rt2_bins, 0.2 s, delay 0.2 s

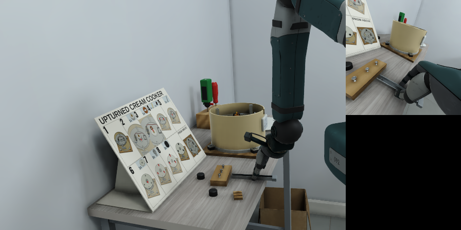R 92 -523 15, 36 -19 -91, -47 -88 0, 4, tips 17 32 124, 16 59 126, 7 44 65. Base. Camera 493 467 499, -15 -96 -25, -98 18 -10

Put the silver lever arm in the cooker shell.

0 128 128 128 128 128 128 214 128 123 128 128 135 128 128 128 129 128 128 128
